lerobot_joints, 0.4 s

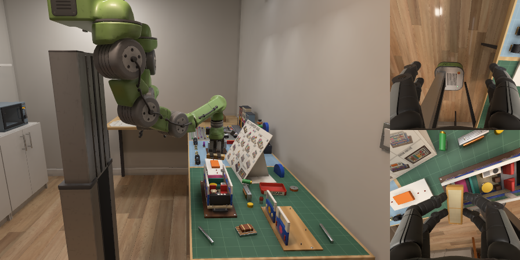R joints -51 21 33 50 141 120 -62, 422 234 985, 4 10 -99, -31 -95 -11, 27, tips 18 -21 146, 18 22 146, -18 21 146, -18 -21 146. L joints 92 -22 57 82 70 -159 158, 68 549 1005, 0 -1 -100, 100 1 0, 126, tips 18 74 147, 18 -74 147, -18 -74 147, -18 74 147. Torso joints 841. Base. Camera 273 -978 1407, 3 97 -24, 100 -3 0
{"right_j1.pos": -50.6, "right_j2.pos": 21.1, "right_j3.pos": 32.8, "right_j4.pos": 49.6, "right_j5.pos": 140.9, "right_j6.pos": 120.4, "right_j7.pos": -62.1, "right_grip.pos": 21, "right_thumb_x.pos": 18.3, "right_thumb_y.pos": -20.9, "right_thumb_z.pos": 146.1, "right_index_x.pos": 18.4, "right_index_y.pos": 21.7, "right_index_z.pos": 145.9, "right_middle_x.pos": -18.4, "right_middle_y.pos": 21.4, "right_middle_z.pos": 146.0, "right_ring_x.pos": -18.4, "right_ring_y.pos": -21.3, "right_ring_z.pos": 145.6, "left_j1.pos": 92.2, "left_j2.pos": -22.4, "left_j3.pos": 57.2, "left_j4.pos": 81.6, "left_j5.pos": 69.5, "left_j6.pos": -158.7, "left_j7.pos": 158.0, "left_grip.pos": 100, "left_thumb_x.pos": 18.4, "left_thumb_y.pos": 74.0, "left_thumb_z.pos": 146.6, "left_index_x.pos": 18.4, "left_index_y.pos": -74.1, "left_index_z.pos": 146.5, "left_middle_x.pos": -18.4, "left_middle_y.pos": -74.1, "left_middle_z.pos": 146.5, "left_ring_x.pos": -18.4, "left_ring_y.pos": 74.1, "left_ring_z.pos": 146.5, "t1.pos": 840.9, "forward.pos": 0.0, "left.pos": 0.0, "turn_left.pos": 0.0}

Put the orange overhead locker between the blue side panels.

{"right_j1.pos": -50.8, "right_j2.pos": 24.5, "right_j3.pos": 30.3, "right_j4.pos": 45.0, "right_j5.pos": 145.3, "right_j6.pos": 116.2, "right_j7.pos": -78.1, "right_grip.pos": 9, "right_thumb_x.pos": 18.3, "right_thumb_y.pos": -6.9, "right_thumb_z.pos": 141.0, "right_index_x.pos": 18.4, "right_index_y.pos": 1.8, "right_index_z.pos": 138.9, "right_middle_x.pos": -18.4, "right_middle_y.pos": 2.3, "right_middle_z.pos": 139.0, "right_ring_x.pos": -18.4, "right_ring_y.pos": -3.4, "right_ring_z.pos": 138.8, "left_j1.pos": 92.2, "left_j2.pos": -22.5, "left_j3.pos": 57.3, "left_j4.pos": 81.6, "left_j5.pos": 69.5, "left_j6.pos": -158.7, "left_j7.pos": 158.0, "left_grip.pos": 100, "left_thumb_x.pos": 18.4, "left_thumb_y.pos": 74.0, "left_thumb_z.pos": 146.6, "left_index_x.pos": 18.4, "left_index_y.pos": -74.1, "left_index_z.pos": 146.5, "left_middle_x.pos": -18.4, "left_middle_y.pos": -74.1, "left_middle_z.pos": 146.5, "left_ring_x.pos": -18.4, "left_ring_y.pos": 74.1, "left_ring_z.pos": 146.5, "t1.pos": 840.9, "forward.pos": 0.0, "left.pos": 0.0, "turn_left.pos": 0.0}
